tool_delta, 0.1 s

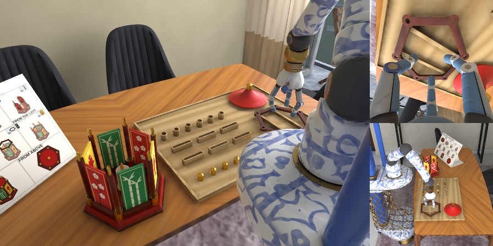R 353 544 887, 0 100 1, -52 -1 85, 61, tips 0 -40 151, 33 19 151, -33 19 151. Base. Camera 1366, -1 57 82, 100 1 0

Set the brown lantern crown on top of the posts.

R500500500500500500581t500435480i562535479m439535480 B500500500
